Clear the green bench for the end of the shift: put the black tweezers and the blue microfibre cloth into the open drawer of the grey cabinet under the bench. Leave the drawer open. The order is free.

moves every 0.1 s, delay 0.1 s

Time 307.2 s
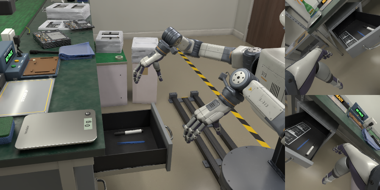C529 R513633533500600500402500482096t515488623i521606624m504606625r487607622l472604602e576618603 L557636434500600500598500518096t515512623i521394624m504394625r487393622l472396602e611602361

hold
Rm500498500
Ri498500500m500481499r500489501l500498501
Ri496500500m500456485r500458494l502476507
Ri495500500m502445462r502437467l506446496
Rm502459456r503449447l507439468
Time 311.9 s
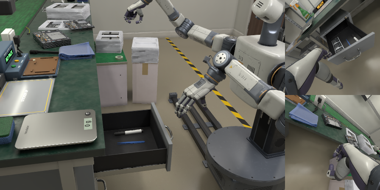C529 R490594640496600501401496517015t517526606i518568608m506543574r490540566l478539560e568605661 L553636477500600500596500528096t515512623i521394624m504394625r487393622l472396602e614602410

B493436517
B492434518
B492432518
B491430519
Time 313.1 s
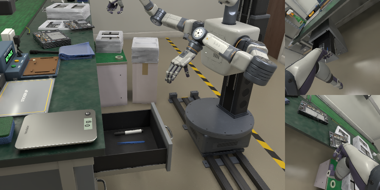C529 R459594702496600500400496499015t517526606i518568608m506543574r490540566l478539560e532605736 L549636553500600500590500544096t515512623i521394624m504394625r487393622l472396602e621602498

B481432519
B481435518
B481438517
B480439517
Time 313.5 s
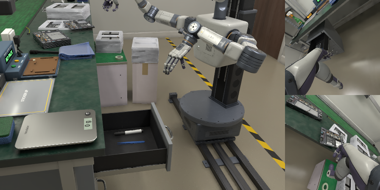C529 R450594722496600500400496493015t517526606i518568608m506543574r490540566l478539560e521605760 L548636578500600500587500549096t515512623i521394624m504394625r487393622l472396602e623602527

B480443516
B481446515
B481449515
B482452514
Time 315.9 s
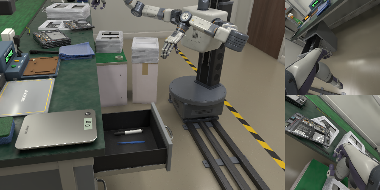C529 R421602758497600499401497486015t517526606i518568608m506543574r490540566l478539560e497606802 L548636629500600500581500559096t515512623i521394624m504394625r487393622l472396602e628602587

R473524493
R480523496
R484522497
R489519498
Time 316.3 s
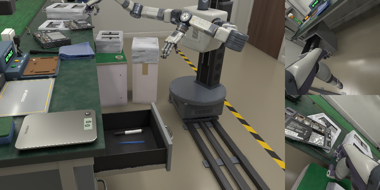C529 R411612755496600500401496488015t517526606i518568608m506543574r490540566l478539560e495609798 L548636629500600500581500559096t515512623i521394624m504394625r487393622l472396602e628602587

R493514499
R496508500
hold
R500500500
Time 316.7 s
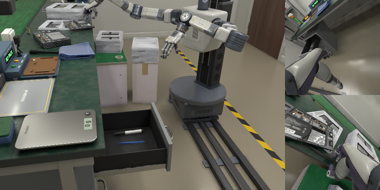C529 R409616755495600500401495488015t517526606i518568608m506543574r490540566l478539560e495610798 L548636629500600500581500559096t515512623i521394624m504394625r487393622l472396602e628602587

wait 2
R500502499500501500500
R499504499
R498505499
R498505499
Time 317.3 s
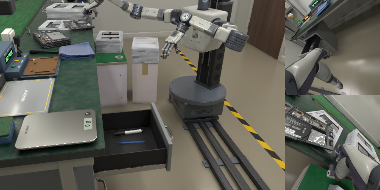C529 R409617755495600500401495488015t517526606i518568608m506543574r490540566l478539560e495610798 L548636629500600500581500559096t515512623i521394624m504394625r487393622l472396602e628602587

R498505499
R497505500
R497505500
R497505499
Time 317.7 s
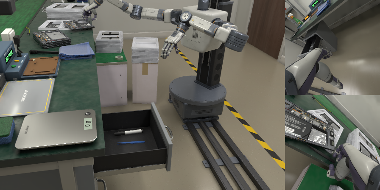C529 R408619755495600500401495488015t517526606i518568608m506543574r490540566l478539560e495611798 L548636629500600500581500559096t515512623i521394624m504394625r487393622l472396602e628602587

R497505499
R497505500
R497505500t501500500
R496507500
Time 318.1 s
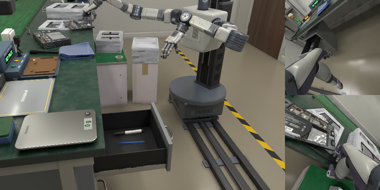C529 R407621754495600499401495488015t517526606i518568608m506543574r490540566l478539560e495611798 L548635629500600500581500559096t515512623i521394624m504394625r487393622l472396602e628602587

R500501500
hold
Rt500500501
Ri499500500
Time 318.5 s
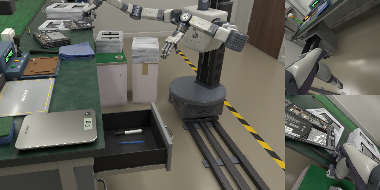C529 R407621754495600500401495488014t517526606i518568608m506543574r490540566l478539560e495611798 L548636629500600500581500559096t515512623i521394624m504394625r487393622l472396602e628602587

Rt500500502
hold
Rt501505501i501495500
Rt500504500
Ri500495500
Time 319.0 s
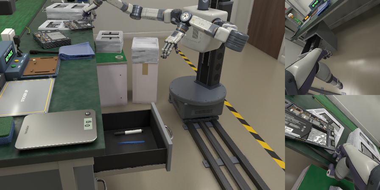C529 R407620754495600500401495488010t518529607i518564608m506543574r490540566l478539560e495611798 L548636629500600500581500559096t515512623i521394624m504394625r487393622l472396602e628602587

Rt500502500i500495500
Rt500502500i500495500
Rt500502500i501495500
R500502500t500503500i501495500
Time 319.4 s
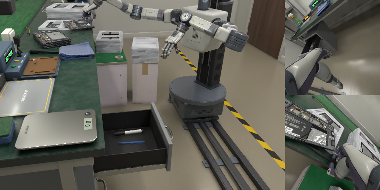C529 R407621754495600499401495489004t517532606i518559608m506543574r490540566l478539560e495611798 L548636629500600500581500559096t515512623i521394624m504394625r487393622l472396602e628602587

Rt500503500i501495500
R500503500t500503500i500495500
Rt500503500i500495500
Rt500499499i500499499
Rt501502499i501497498m500500498r500500498l501500498
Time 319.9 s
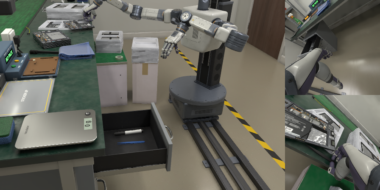C529 R407621754495600499401495489000t517534607i519555608m506543574r490540566l478539560e495611798 L548636629500600500581500559096t515512623i521394624m504394625r487393622l472396602e628602587

Rm500500497r500500497
Rm500500497r500500497l501500497
Rt500502499m500500497r500500497
Rm500500497r500500497l500500498
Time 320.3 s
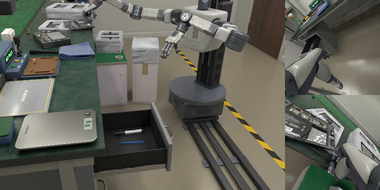C529 R407621755495600499401495489000t518534606i519555608m506543570r490540562l479539556e495611798 L548636629500600500581500559096t515512623i521394624m504394625r487393622l472396602e628602587

hold
R499502499m500500497r500501498l500501498
R499501499
R500499499
R501498500m500501499r500501499
R503497500
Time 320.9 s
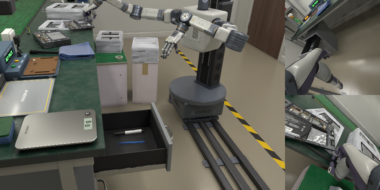C529 R407621754495600499401495489000t518535606i519555608m506543567r490541560l479540554e495611798 L548636629500600500581500559096t515512623i521394624m504394625r487393622l472396602e628602587

R505495501t500502500i500496499l500500499
R506494502
R506493501i500497499
R505491501m500500501l500500501
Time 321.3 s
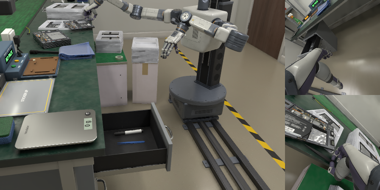C529 R409618755495600500401495489000t517534606i519554608m506544566r490542559l478540553e495611799 L548636629500600500581500559096t515512623i521394624m504394625r487393622l472396602e628602587

R504486500r500500501
R502483500
R501482500m500500501
R501483501
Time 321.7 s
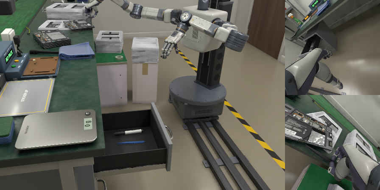C529 R410613755495600500401495488000t517535607i519554608m506544567r490542560l478540554e495609798 L548636629500600500581500559096t515512623i521394624m504394625r487393622l472396602e628602587

R501485500
R501489500
R500494500
hold
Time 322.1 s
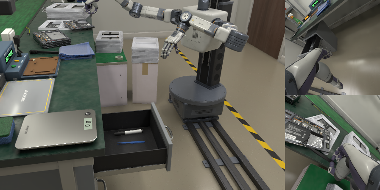C529 R411606755495600499401495488000t517535607i519554608m506544567r490542560l478540554e494606796 L548636629500600500581500559096t515512623i521394624m504394625r487393622l472396602e628602587

hold
R505499486500502500500
R510499470500504500500
R514499458500506500500
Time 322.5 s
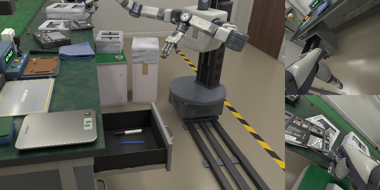C529 R412606751495600499401495491000t517535607i519554608m506544567r490542560l478540554e493606793 L547636629500600500581500559096t515512623i521394624m504394625r487393622l472396602e628602587

R515499454500507499500
R516498452500506499500
R516498451500506500500
R517498451500507500500
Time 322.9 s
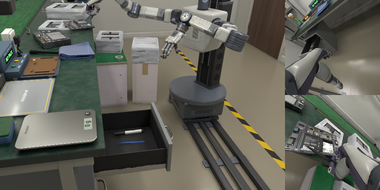C529 R418606733496600500400496499000t517535607i519554608m506544567r490542560l478540554e490605785 L547636629500600500581500559096t515512623i521394624m504394625r487393622l472396602e628602587

R517498452500507500500
R516498452500506500500e496488466
R516498452500506500500e498483465
R515499456500506499500e501482469
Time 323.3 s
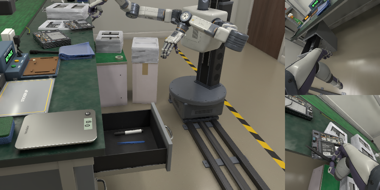C529 R426605709496600500401496510000t517535607i519554608m506544567r490542560l478540554e488600767 L547636629500600500581500559096t515512623i521394624m504394625r487393622l472396602e628602587

R513499460500506500500e502483469
R512498465500505500500e503484471
R510499471500504500500e503489474
R508499477500503500500
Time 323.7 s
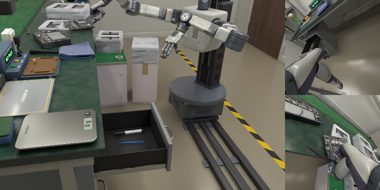C529 R432604692496600501402496519000t517535607i519554608m506544567r490542560l478540554e489593754 L548636629500600500581500559096t515512623i521394624m504394625r487393622l472396602e628602587

R506500482500502500500
R503500490
R501500497
hold
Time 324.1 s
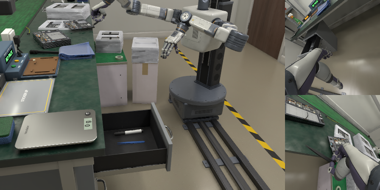C529 R434604686496600501402496521000t517535607i519554608m506544567r490542560l478540554e490592749 L548636629500600500581500559096t515512623i521394624m504394625r487393622l472396602e628602587

hold
hold
B502504502
B505510505
B508518509
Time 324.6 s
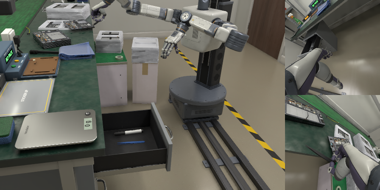C529 R434604685496600501402496521000t517535607i519554608m506544567r490542560l478540554e490592749 L548635629500600500581500559096t515512623i521394624m504394625r487393622l472396602e628602586

B512526513
R501499499500501500500 B516532516
B519538519
B523543521
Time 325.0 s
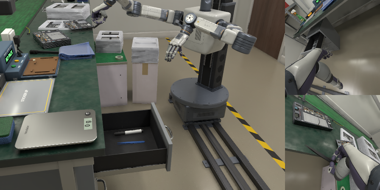C529 R438604667496600501402496518000t517535607i519554608m506544567r490542560l478540554e491592733 L554636614500600500579500562096t515512623i521394624m504394625r487393622l472396602e635602575

B526548524
B529553526
B532554528
B535555529
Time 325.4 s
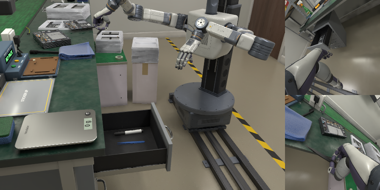C529 R448604625496600501401496510000t517535607i519554608m506544567r490542560l478540554e496592690 L567636582500600500573500568096t515512623i521394624m504394625r487393622l472396602e654602547

B537557530
B539558531
B540556530
B541554529
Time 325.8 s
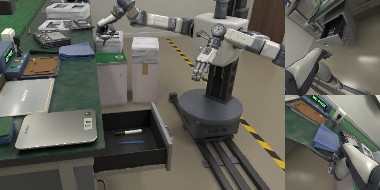C529 R460604579496600500400496501000t517535607i519554608m506544567r490542560l478540554e502592647 L583636547500600500566500575096t515512623i521394624m504394625r487393622l472396602e673602520

B541552529
B539548528
B538544526
R499500501 B536540524
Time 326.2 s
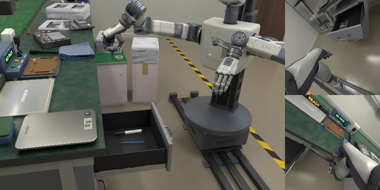C529 R473604536496600500400496492000t517535607i519554608m506544567r490542560l478540554e508592609 L598636515500600500560500580096t515512623i521394624m504394625r487393622l472396602e689602496

B533535521
B530529518
B525524515
B518519512
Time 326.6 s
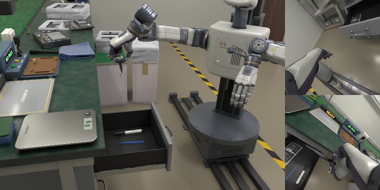C529 R482604509496600500401496487000t517535607i519554608m506544567r490542560l478540554e511592588 L608636495500600500555500584096t515512623i521394624m504394625r487393622l472396602e698602484

B513513509
B508507505
hold
hold
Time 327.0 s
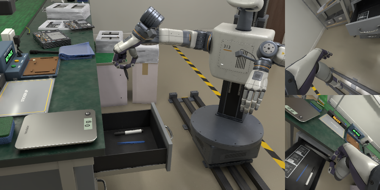C529 R486604495496600500401496484000t517535607i519554608m506544567r490542560l478540554e514592575 L613636485500600500553500585096t515512623i521394624m504394625r487393622l472396602e703602477

hold
hold
hold
hold
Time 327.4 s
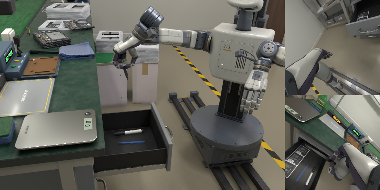C529 R486604496496600500401496484000t517535607i519554608m506544567r490542560l478540554e514592575 L613636486500600500553500585096t515512623i521394624m504394625r487393622l472396602e703602477

R500516498
R500535496
R499548495500499500500
R500551495
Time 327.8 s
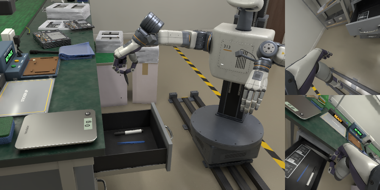C529 R486614495496600500401496484000t517535607i519554608m506544567r490542560l478540554e512599577 L613636486500600500553500585096t515512623i521394624m504394625r487393622l472396602e703602477

R501554495
R501555495500499500500
R500554497
R499553498
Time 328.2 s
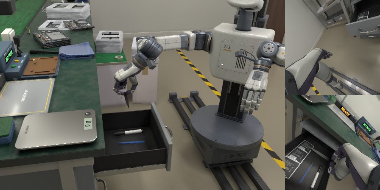C529 R486638492496600500402496482000t517535607i519554608m506544567r490542560l478540554e510610579 L613636486500600500553500585096t515512623i521394624m504394625r487393622l472396602e703602477

R496553498e500528503
R491553498
R482551497
R475546495
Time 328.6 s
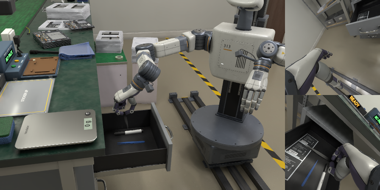C529 R483661492496600500402496482000t517535607i519554608m506544567r490542560l478540554e510621580 L613636486500600500553500585096t515512623i521394624m504394625r487393622l472396602e703601477

R471540494
R470535495
R475530496
R482528496t500503498
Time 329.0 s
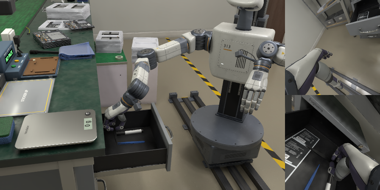C529 R471679490496600500402497482000t517535607i519554608m506544567r490542560l478540554e513627576 L613636486500600500553500585096t515512623i521394624m504394625r487393622l472396602e703601477

R490523497499500501500t500504498i501496498r500500499
R497519499m500500499l501500499
R500511500t500503499
Ri500497498l501500500
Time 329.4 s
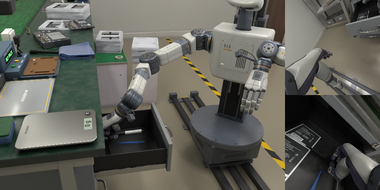C529 R468688489496600499402496482000t517535606i519554608m506544567r490542560l479540554e515630574 L613636486500600500553500585096t515512623i521394624m504394625r487393622l472396602e703601477

Rm500500501r500500501
Rl500500501
hold
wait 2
R500502500
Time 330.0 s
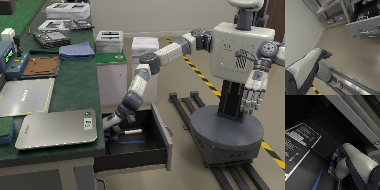C529 R467689489496600499402496482000t517535606i519554608m506544567r490542560l479540555e515630574 L613636486500600500553500585096t515512623i521394624m504394625r487393622l472396602e703601477

R500505500
R500506500
R500506500
R500506500
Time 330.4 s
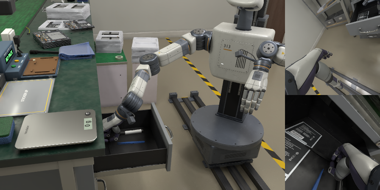C529 R467690489496600499402496482000t517535606i519554608m506544567r490542560l479540555e516631574 L613636486500600500553500585096t515512623i521394624m504394625r487393622l472396602e703601477

R500506500
R500500500
hold
hold
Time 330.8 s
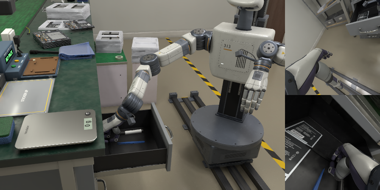C529 R468691489496600499402495482000t517535606i519554608m506544567r490542560l479540555e516631574 L613636486500600500553500585096t515512623i521394624m504394625r487393622l472396602e703601477

hold
hold
hold
Rt500501500i501497499
Ri500499500
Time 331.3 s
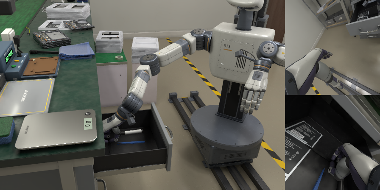C529 R468691489496600499402496482000t517535606i519555608m506544567r490542560l479540555e516631574 L613636486500600500553500585096t515512623i521394624m504394625r487393622l472396602e703601477

Rt500499500i500501500
Rt500496500i499504500
Rt500494500i499507499
Rt500491500i499511499m500500502r500500502l500500502
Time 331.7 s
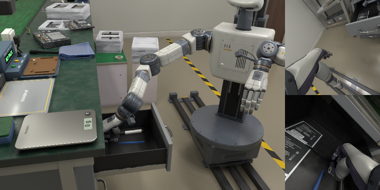C529 R467691489496600499402496482002t517533606i518557608m506544568r490542560l479540555e516631574 L613636486500600500553500585096t515512623i521394624m504394625r487393622l472396602e703601477

Ri499508499r500498503l500499503
Rt500497500m500500502r500498503l500499504
Rt500499500i500501500m500500505r500499503
Rt500500501
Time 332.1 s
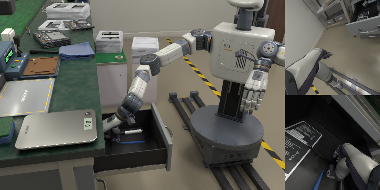C529 R467691489496600499402496482014t517526606i517566607m506544570r490540564l478539558e516631574 L613636486500600500553500585096t515512623i521394624m504394625r487393622l472396602e703601477

hold
Rm500500501r500500501
hold
R500497501t500499500
